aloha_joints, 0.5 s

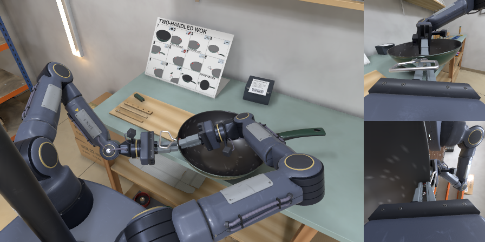R joints 34 71 52 82 -7 77 -24, 434 -44 83, -52 78 -35, -30 22 93, 8. L joints 35 72 29 130 121 54 -54, 418 -18 67, 58 -81 -2, -80 -57 -19, 7. Torso joints 527. Base. Camera -97 -351 746, 64 38 -67, 51 -86 0
[0.606, 1.262, 0.498, 2.264, 2.119, 0.949, -0.950, 0.07, 0.596, 1.238, 0.903, 1.428, -0.116, 1.342, -0.418, 0.07, 0.527, 0.000, 0.000, 0.000]

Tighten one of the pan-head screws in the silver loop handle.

[0.692, 1.258, 0.586, 2.185, 1.863, 0.726, -0.367, 0.04, 0.527, 1.176, 0.763, 1.435, 0.017, 1.327, -0.005, 0.00, 0.528, 0.000, 0.000, 0.000]
